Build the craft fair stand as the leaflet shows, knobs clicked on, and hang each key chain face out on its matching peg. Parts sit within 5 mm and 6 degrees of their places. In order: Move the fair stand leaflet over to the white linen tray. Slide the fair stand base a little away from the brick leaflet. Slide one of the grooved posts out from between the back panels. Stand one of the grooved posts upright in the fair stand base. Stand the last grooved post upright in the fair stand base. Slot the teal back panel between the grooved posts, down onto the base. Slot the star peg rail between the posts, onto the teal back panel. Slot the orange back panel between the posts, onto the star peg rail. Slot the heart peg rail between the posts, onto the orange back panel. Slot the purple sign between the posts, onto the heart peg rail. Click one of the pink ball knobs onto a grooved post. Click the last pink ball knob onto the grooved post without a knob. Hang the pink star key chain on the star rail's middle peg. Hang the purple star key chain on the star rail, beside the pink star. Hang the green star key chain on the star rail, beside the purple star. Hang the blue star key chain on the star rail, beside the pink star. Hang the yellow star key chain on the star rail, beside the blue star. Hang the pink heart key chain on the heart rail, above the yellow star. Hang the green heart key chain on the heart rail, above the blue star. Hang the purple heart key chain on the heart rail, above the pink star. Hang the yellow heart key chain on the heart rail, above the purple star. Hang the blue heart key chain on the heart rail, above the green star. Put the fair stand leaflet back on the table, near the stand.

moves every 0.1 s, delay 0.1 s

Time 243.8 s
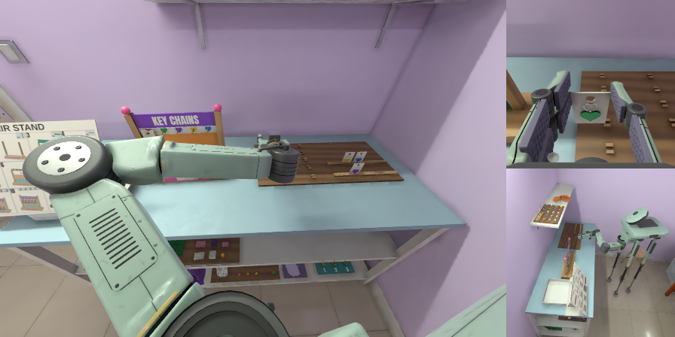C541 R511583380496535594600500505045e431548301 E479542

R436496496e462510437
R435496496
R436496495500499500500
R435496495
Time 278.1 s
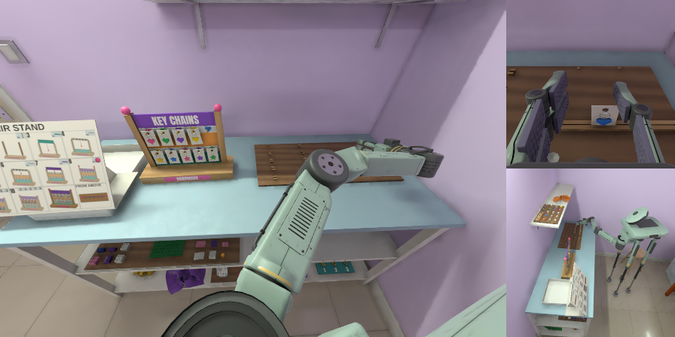C541 R626603403495535594600501505053e540570322 E479542

R509509505
R502503503
R499501502500502500500
hold
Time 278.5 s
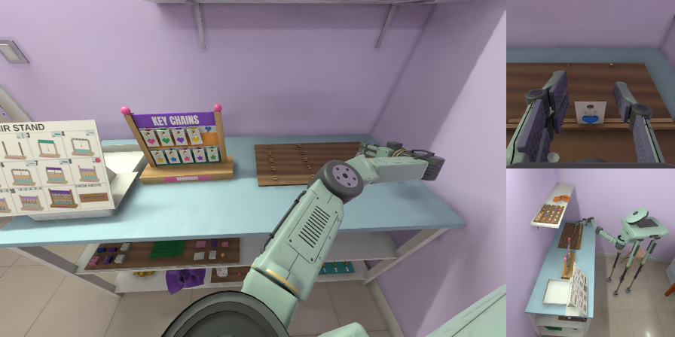C541 R630606405496534594600500504053e548574318 E479542

hold
R500512503e504502498
R500524505e506507496
R500523506
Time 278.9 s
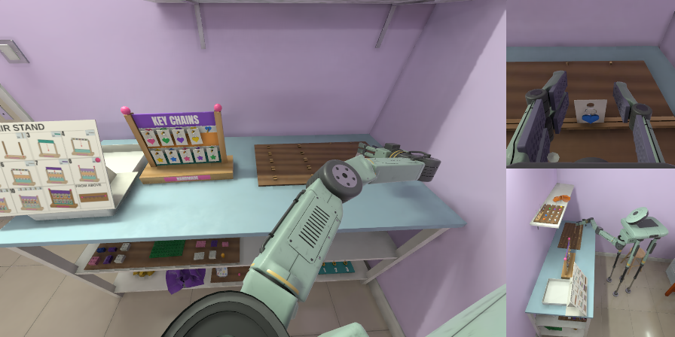C541 R630610406497534594600500503053e547574318 E479542

R500514506
R499507505
R499505505
R500503503
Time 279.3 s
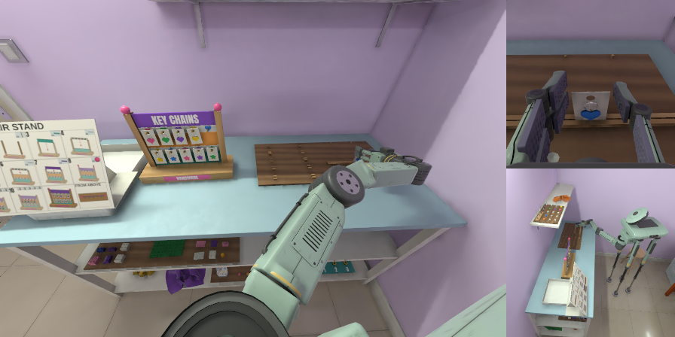C541 R630615408497534594600500503053e549577317 E479542

hold
hold
R500500500500500500490
hold
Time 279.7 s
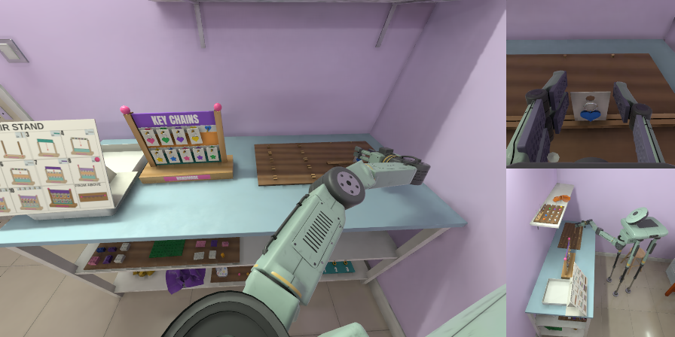C541 R630616409497534594600500503053e550578316 E479542

hold
hold
hold
hold
R500493500500500500496
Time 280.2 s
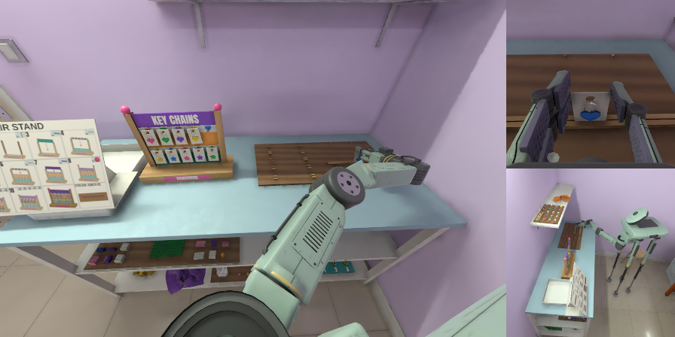C541 R630615409497534594600500503045e550578316 E479542

R500484500
R500472500
R499462500
R496456499
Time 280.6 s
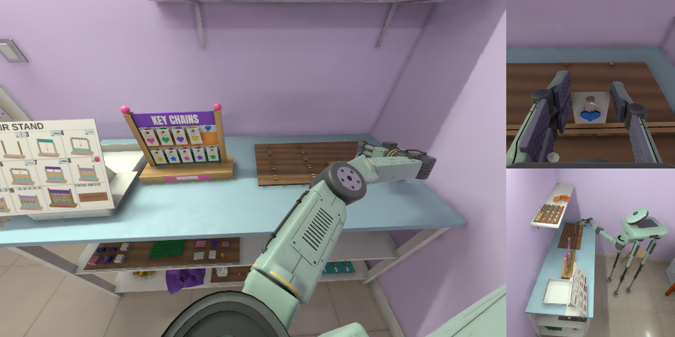C541 R630607409497534594600500503045e549574317 E479542

R490455498
R474467496
R457481493500499500500
R443490491
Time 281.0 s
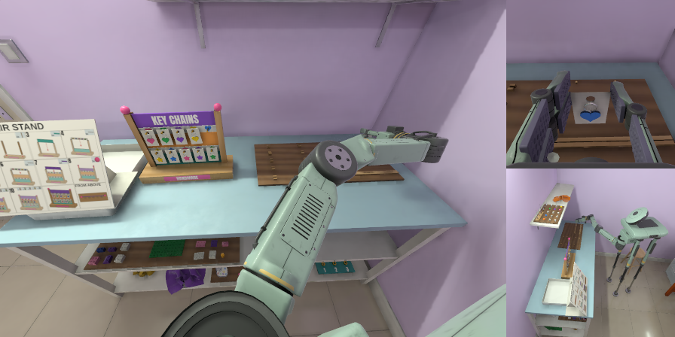C541 R619590407497534594600500503045e534559323 E479542

R438494490e435476519
R436496489e435480514
R436496489
R435496489
